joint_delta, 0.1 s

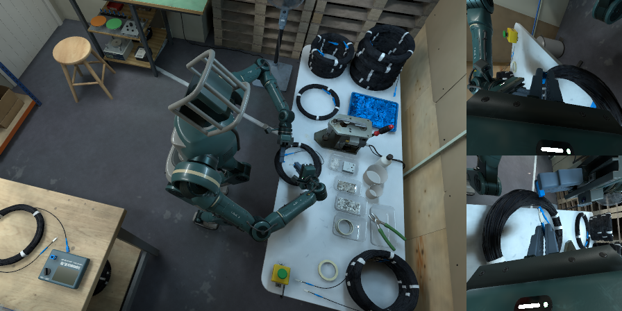R joints 58 15 -65 70 -67 78 -154, 434 71 825, -45 73 -52, -4 57 82, 5. L joints 37 62 -59 125 100 -38 -134, 356 77 837, 11 -85 -51, -10 50 -86, 8. Torso joints 310. Base. Camera 276 -542 2053, -11 43 -90, 97 24 0

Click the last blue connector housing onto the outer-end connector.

R500500500501500500501501 L502492498496495500507492 B500500500
